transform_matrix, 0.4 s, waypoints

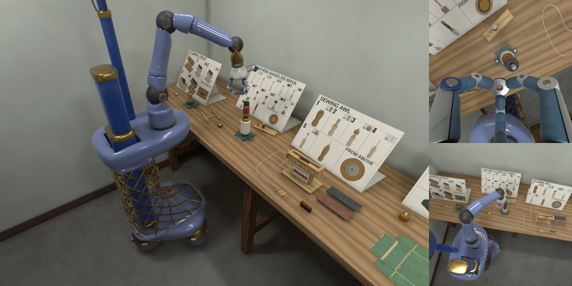R 444 -201 1063, 13 -7 -99, -86 -51 -7, 25, tips 0 -22 132, 17 9 133, -18 10 132. Base. Camera -375 -1141 1659, 45 66 -60, 82 -58 -3
matrix: 0.497 -0.859 0.125 0.444 -0.859 -0.507 -0.069 -0.201 0.122 -0.074 -0.990 1.063; gripper: 0.025; thumb: 0.000 -0.022 0.132; index: 0.017 0.009 0.133; middle: -0.018 0.010 0.132
base: 0.000 0.000 0.000

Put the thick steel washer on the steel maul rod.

matrix: 0.492 -0.863 0.117 0.428 -0.862 -0.502 -0.073 -0.222 0.122 -0.065 -0.990 1.062; gripper: 0.010; thumb: 0.000 -0.018 0.129; index: 0.009 0.007 0.128; middle: -0.012 0.006 0.128
